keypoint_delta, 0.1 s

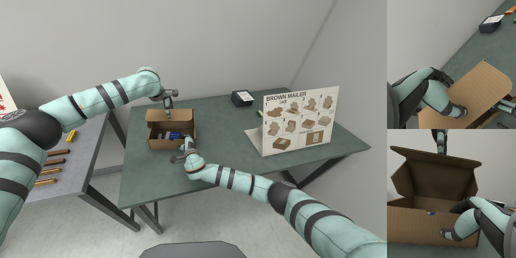R -64 532 438, -55 64 53, 33 -42 84, 28, tips 12 19 104, 18 60 106, 4 60 105. L -103 384 496, 17 98 -8, 3 -9 -100, 57, tips 13 -4 104, 17 -73 105, 4 -73 105. Base. Head -2 39. Camera 596, 0 71 71, 100 0 0

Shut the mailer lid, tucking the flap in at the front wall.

R500500500498502496501498504t500501500i500500500m500500500 L500514502499500505499499496t500499501m500500500 B500500500
